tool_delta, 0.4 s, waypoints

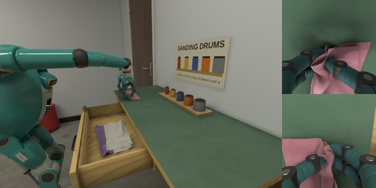R -97 281 898, 2 100 0, -94 2 -34, 1, tips 0 -10 146, 12 8 148, -12 8 147. L -160 281 1119, 2 100 2, 94 -2 34, 3, tips 0 2 144, 12 -13 147, -12 -22 145. Base. Camera 1160, -1 28 96, 100 5 0

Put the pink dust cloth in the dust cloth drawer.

R501501499500500500499t500517492i500485493m500487494 L500500499500500500497t500487493i500518493m500506499 B500500500
